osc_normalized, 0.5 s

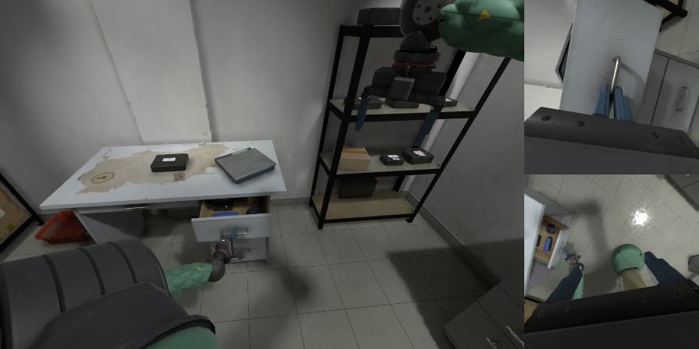R 629 124 684, 0 0 -100, 0 -100 0, 110. L 541 575 65, 91 39 -16, -12 -12 -99, 9. Camera 129 62 875, 62 52 -58, 64 -77 0

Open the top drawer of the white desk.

[-0.002, 0.000, 0.001, 0.000, 0.000, -0.001, -1.00, -0.385, -0.386, 0.007, -0.002, 0.002, 0.024, 0.99]
